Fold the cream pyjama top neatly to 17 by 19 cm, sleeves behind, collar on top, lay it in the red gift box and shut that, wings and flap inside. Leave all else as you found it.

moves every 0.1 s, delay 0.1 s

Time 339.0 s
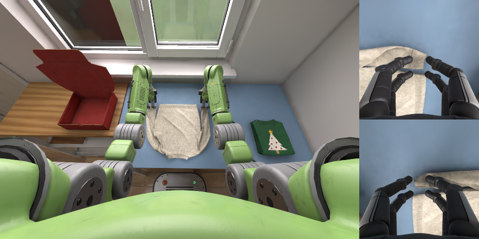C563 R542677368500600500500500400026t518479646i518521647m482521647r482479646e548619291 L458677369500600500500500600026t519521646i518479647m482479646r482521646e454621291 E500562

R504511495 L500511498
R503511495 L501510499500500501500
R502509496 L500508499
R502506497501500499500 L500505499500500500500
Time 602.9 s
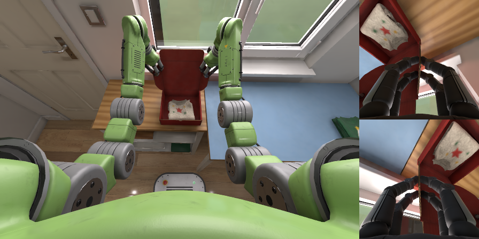C563 R539631389487597522416500446000t518495645i518507645m482508645r482496646e550601304 L470630391515597521418500558000t518507646i518495646m482493646r482505646e456602307 E500562

hold
R498499498500501500500t500525484i500464475m500464475r500535474 L502500499500498500500t500474483i500536475m500537473r500463473
R497499498500504500500t500522487i500469480m500469480r500531479 L503500499500496500500t500477486i500531480m500532478r500467478
R496499498500507500500t500519489i500472484m500472484r500527483 L503499498501493500500t500480488i500528484m500529481r500471482
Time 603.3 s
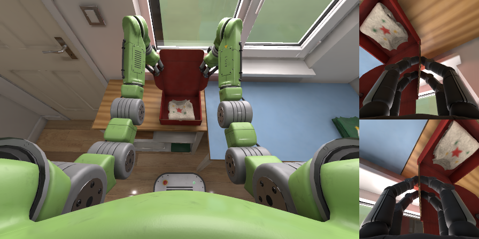C563 R539631389487597522414500448000t518495645i518507645m482508645r482496646e549602304 L470630391514597521417500556000t518507646i518495646m482493646r482505646e457602307 E500562

R495499497500510501500t500517491i500475486m500475486r500525485 L504499497501490500500t500482490i500525487m500526484r500473485
R495499496500513501500t500516492i500477488m500477488r500523487 L505499496500487499500t500483491i500523488m500525485r500475486
R494499496500515500500t500515493i500479489m500478489r500522488 L506499496500485499500t501484491i500521489m500523486r500477487
R493499497500516500500i500480489m500479489r500521488 L506499497500484500500t501484492i500520490m500522487r500478488
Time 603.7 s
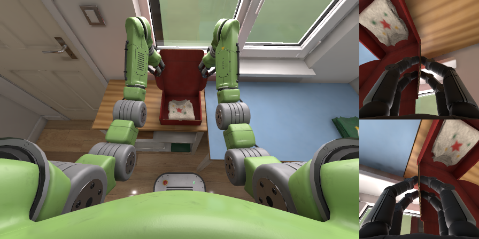C563 R538631388490597524407500463000t518494646i518507646m482508646r482495646e548603303 L471630390511597524409500541000t518508646i518495646m482493646r482506647e458603306 E500562

R492499498500517500500t500514493i500481490r500520489 L506499497500483500500t500485492i500519491m500521488
R493499498500517500500m500480490 L507499497500483500500i500518491r500479488
R493499498500517500500i500482491r500519490 L507499498500483500500t500485493r500479489
R493499498500517500500m500481491 L507499498500483500500m500520489r500480489
